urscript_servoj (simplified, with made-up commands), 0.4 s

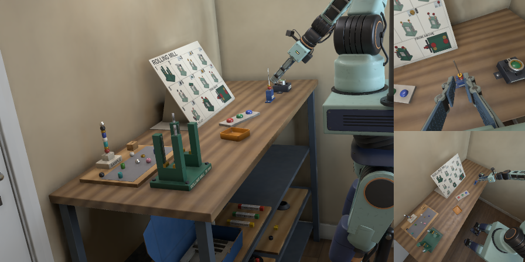R joints 101 54 44 99 22 23 87, 411 -487 100, 71 -3 -71, -4 -100 0, 22. Torso joints 428. Base. Camera -129 1299 516, 44 -84 -31, -90 -43 -12
servoj([1.7543, 0.9431, 0.7703, 1.7264, 0.3797, 0.3968, 1.5248])
rq_move(214)
set_torso([0.428])
set_base([0.000, 0.000, 0.0000])

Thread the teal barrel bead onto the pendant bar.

servoj([1.8292, 0.8597, 0.8540, 1.8908, 0.3634, 0.4028, 1.4889])
set_torso([0.430])
set_base([0.000, 0.000, 0.0001])
